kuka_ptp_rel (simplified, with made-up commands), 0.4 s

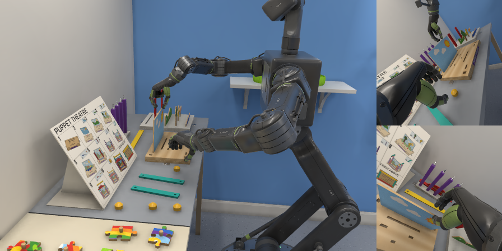R joints 76 42 -74 108 46 -81 65, 547 -145 993, 7 2 -100, 100 -2 7, 21, tips 15 29 124, 23 65 126, 6 64 125, -10 40 63, -22 40 56. L joints 59 74 -93 125 1 -5 63, 400 151 896, 31 -39 -87, -54 68 -49, 45, tips 15 -17 124, 21 -76 125, 4 -77 125, -12 -78 122, -27 -79 109. Torso joints 427. Base. Camera 263 1333 1413, 10 -94 -32, -99 -11 2

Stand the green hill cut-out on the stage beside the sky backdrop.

R: PTP_REL {A1 -1.00, A2 13.31, A3 4.53, A4 -1.60, A5 8.41, A6 6.36, A7 -13.30}
R: GRIP(20.3)
R: SET_ring({ring_x 0.0, ring_y 0.6, ring_z 3.0})
R: SET_little({little_x 0.2, little_y -0.7, little_z 3.2})
L: PTP_REL {A1 -0.13, A2 -0.02, A3 0.10, A4 -0.14, A5 -0.04, A6 0.13, A7 0.03}
L: GRIP(45.4)
